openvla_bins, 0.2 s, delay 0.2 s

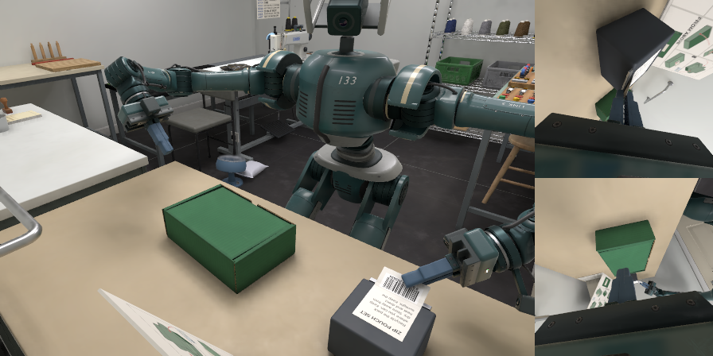R -236 -69 813, 52 86 -5, 66 -36 65, 0. L 232 166 560, -90 40 16, -37 -52 -77, 4. Base. Camera 501, -1 -88 -47

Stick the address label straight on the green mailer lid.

128 128 128 128 128 128 0 126 123 124 128 128 128 0 128 128 128
